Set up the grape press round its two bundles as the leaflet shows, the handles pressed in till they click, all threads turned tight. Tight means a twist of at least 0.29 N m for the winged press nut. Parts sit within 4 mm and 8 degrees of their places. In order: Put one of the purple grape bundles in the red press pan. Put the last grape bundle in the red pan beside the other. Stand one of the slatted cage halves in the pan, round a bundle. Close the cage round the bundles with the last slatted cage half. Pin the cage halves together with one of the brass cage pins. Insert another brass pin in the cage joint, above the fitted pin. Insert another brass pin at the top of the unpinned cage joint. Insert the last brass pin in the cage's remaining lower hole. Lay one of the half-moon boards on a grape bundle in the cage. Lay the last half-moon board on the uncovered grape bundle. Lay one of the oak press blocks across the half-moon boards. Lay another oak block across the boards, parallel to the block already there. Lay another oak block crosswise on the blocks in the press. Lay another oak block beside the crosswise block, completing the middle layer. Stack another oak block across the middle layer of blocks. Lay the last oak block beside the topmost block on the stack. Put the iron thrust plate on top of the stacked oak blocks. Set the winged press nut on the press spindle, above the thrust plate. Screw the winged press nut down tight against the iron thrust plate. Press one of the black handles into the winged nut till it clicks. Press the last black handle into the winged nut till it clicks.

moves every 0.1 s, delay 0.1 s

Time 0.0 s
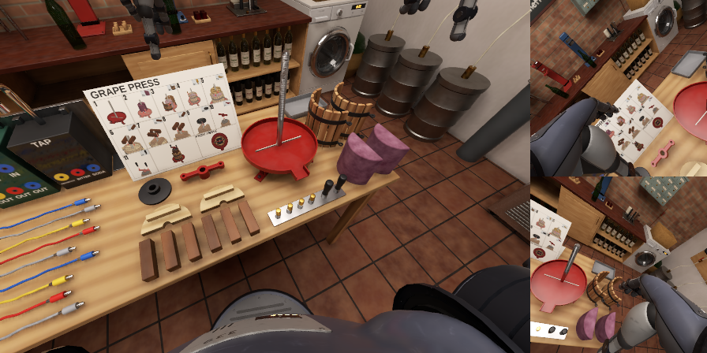C553 R562524343500600500485500599096t515488623i521606624m504606625r487607622l472604602e621522283 L451536357500600500515500401096t515512623i521394624m504394625r487393622l472396602e395522289 E491553

hold
R500499500 L500499500
R500495500e500495500 L500495500e500495500
R500490500e500490500 L500490500e500490500
R500486499e500485500 L500486499e500485500
R500482499e500482500 L500482499e500482500
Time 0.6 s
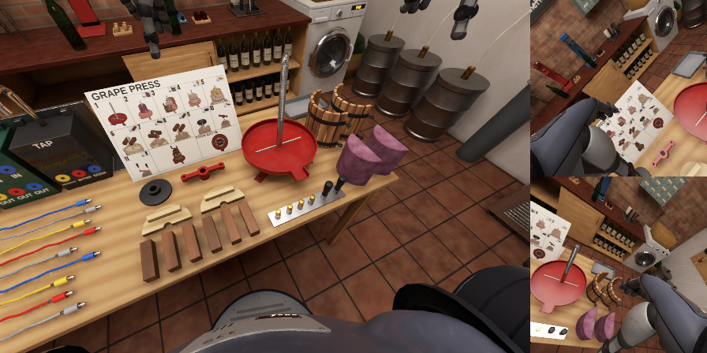C553 R562524343500600500485500599096t515488623i521606624m504606625r487607622l472604602e621522283 L451536357500600500515500401096t515512623i521394624m504394625r487393622l472396602e395522289 E491553

R500478500e499479501 L500477500e501479500
R499474500e498477501 L500474500e502478500
R500476500e499479501 L500477500e501479500
R500480500e500480500 L500480500e500480500
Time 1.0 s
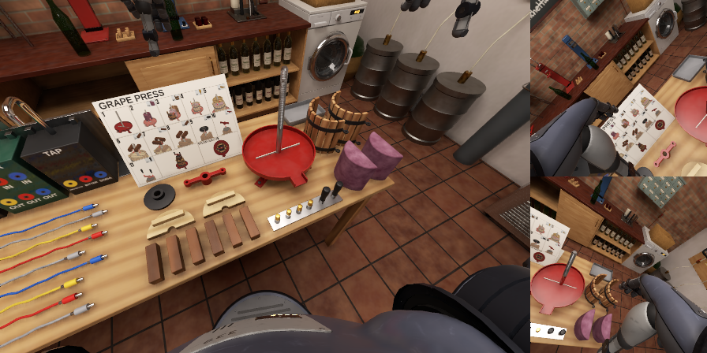C553 R562523343500600500485500599096t515488623i521606624m504606625r487607622l472604602e621521283 L451534357500600500515500401096t515512623i521394624m504394625r487393622l472396602e395521289 E491553

R500481500e501480500 L500481500e499480500
R500478499e500479500 L500478500e500479500
R500479499e500480500 L500479499e500480500
R500481500e500481500 L500481499e500481500
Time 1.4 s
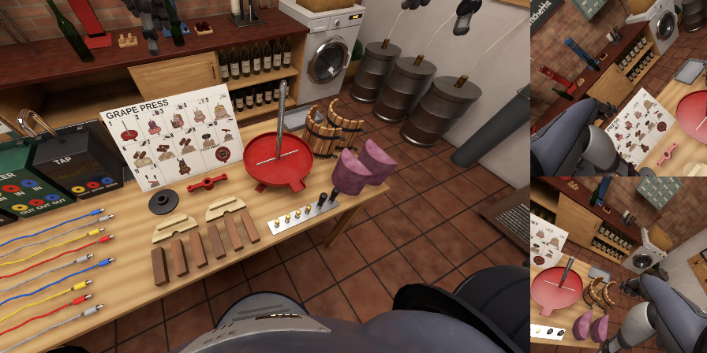C553 R562523343500600500485500599096t515488623i521606624m504606625r487607622l472604602e621521283 L451534357500600500515500401096t515512623i521394624m504394625r487393622l472396602e395521289 E491553

R500481500e500480500 L500481500e500481500
R500480500e500480500 L500480500e500480500
R500481500e500480500 L500481500e500480500
R500480500e500480500 L500480500e500480500
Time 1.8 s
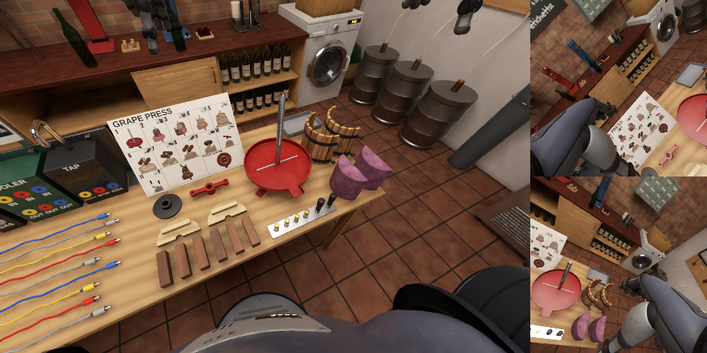C553 R562523343500600500485500599096t515488623i521606624m504606625r487607622l472604602e621521283 L451534357500600500515500401096t515512623i521394624m504394625r487393622l472396602e396521289 E491553

R500480500e500480500 L500480500e500480500
R500479499e500480500 L500479500e500480500
R500481499e500480500 L500480500e499480500
R500479500e500479500 L500479499e500479500
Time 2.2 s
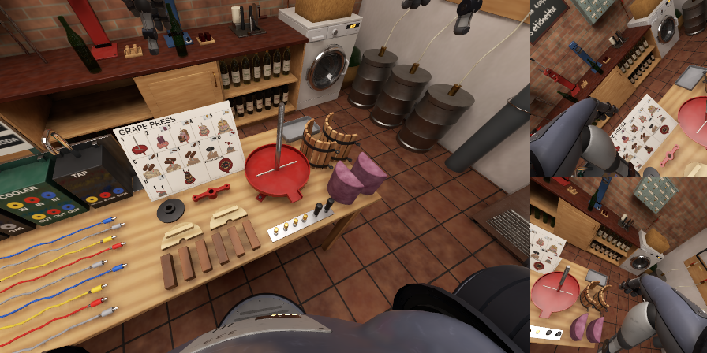C553 R562523343500600500485500599096t515488623i521606624m504606625r487607622l472604602e621520283 L451534357500600500515500401096t515512623i521394624m504394625r487393622l472396602e396520289 E491553

R500479500e500479500 L500479499e500479500
R500479500e500479500 L500480500e500480500
R500480500e500480500 L500480500e500480500
R500480500e500480500 L500480500e500480500
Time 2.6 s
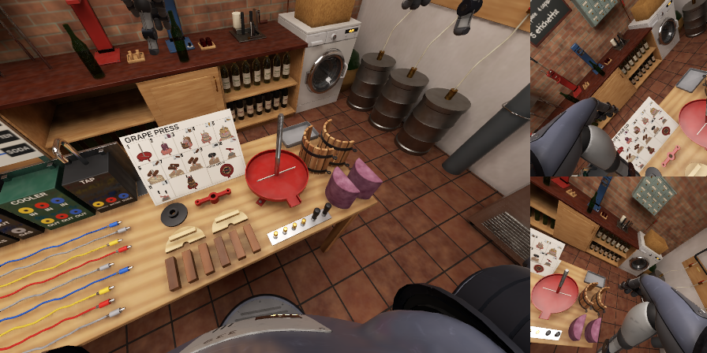C553 R562523343500600500485500599096t515488623i521606624m504606625r487607622l472604602e621520283 L451534357500600500515500401096t515512623i521394624m504394625r487393622l472396602e395520289 E491553

R500480500e500480500 L500479500e500480500
R500480500e500480500 L500480500e500480500
R500480499e500480500 L500481500e499480500
R500483499e501481499 L499483500e498481500
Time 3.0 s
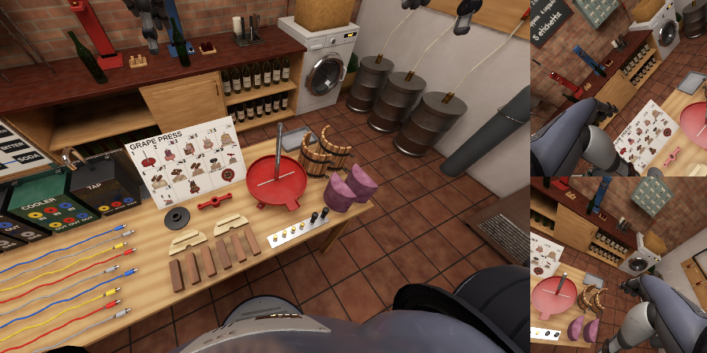C553 R562523343500600500485500599096t515488623i521606624m504606625r487607622l472604602e621521283 L451534357500600500515500401096t515512623i521394624m504394625r487393622l472396602e396521289 E491553

R500488500e502485499 L499488499e498485500
R500493500e501491499 L500493499e499491500
R499497500
hold
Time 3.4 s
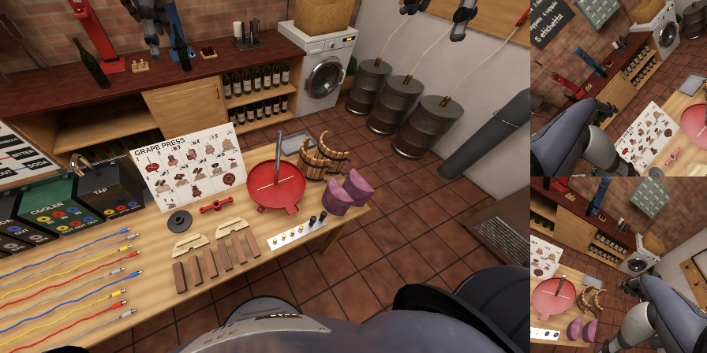C553 R562525343500600500485500599096t515488623i521606624m504606625r487607622l472604602e621522283 L451536357500600500515500401096t515512623i521394624m504394625r487393622l472396602e395522289 E491553

hold
hold
hold
B500500499
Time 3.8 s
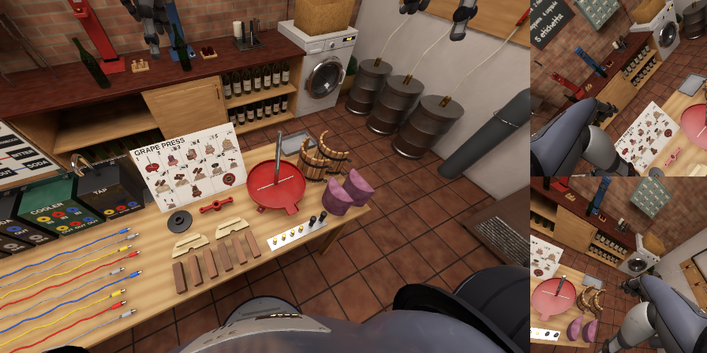C553 R562524343500600500485500599096t515488623i521606624m504606625r487607622l472604602e621522283 L451536357500600500515500401096t515512623i521394624m504394625r487393622l472396602e395522289 E491553

L500499500 B500500494
B500500486
B500500475
R503500500 B500500465
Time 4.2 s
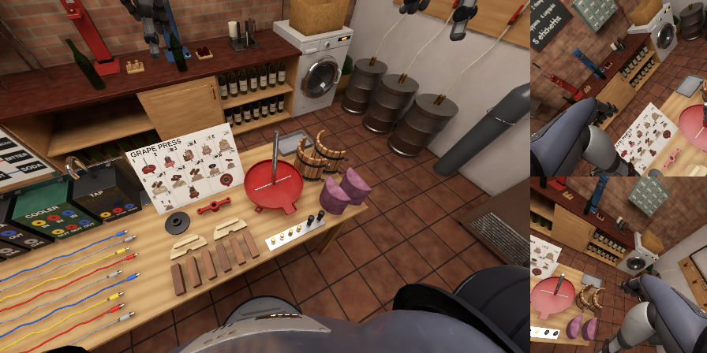C553 R562524343500600500485500599096t515488623i521606624m504606625r487607622l472604602e621522284 L451536357500600500515500401096t515512623i521394624m504394625r487393622l472396602e395522288 E491553

L503499500 B500500456
R503500499 B500500449
B500500442
B500500435
